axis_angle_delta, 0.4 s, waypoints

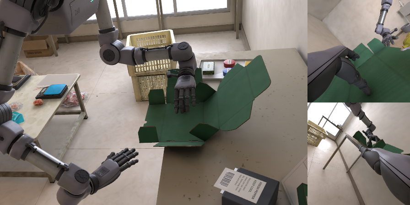R 175 -238 713, 24 47 -85, 39 76 53, 28, tips 56 104 75, 30 141 100, 5 152 105, -20 145 97, -44 122 85. L 377 4 844, 7 -55 -83, 0 83 -55, 96, tips 16 7 123, 26 -104 125, 5 -106 125, -16 -107 122, -40 -102 103. Base. Camera 574 -929 1512, -26 80 -54, 96 23 -13

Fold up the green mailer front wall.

right position: 0.9 4.3 -0.2; rotation: -0.11 -0.62 -0.78 4.8; gripper: 2.7; thumb: 0.1 0.0 0.0; index: 0.1 0.2 -0.3; middle: 0.0 0.2 -0.3; ring: 0.0 0.0 0.1; little: 0.0 0.0 0.0
left position: -0.3 -0.1 -1.0; rotation: -0.97 0.12 -0.19 1.6; thumb: 0.0 0.9 -0.3; index: 0.0 -0.2 -0.1; middle: 0.0 -0.1 0.0; ring: 0.0 -0.1 0.0; little: 0.0 -0.1 0.0
base: 0.0 0.0 0.0
